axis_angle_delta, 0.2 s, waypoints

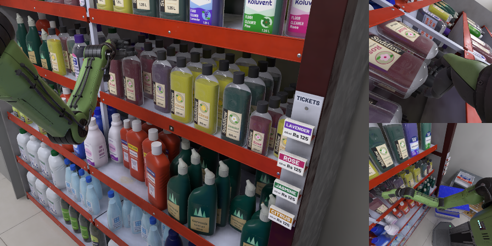R 725 -240 226, 76 -64 -13, 64 77 0, 43, tips 16 19 124, 22 77 126, 5 77 125, -13 74 122. Base. Camera -434 -622 534, 88 13 -46, 14 -99 0

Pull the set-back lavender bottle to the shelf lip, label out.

position: 0.0 0.0 -0.1; rotation: -0.03 0.50 -0.86 0.1; gripper: 4.5; thumb: -0.1 -0.2 0.0; index: -0.1 0.0 0.0; middle: -0.1 0.0 0.0; ring: 0.0 0.3 0.0
base: 0.0 0.0 0.0
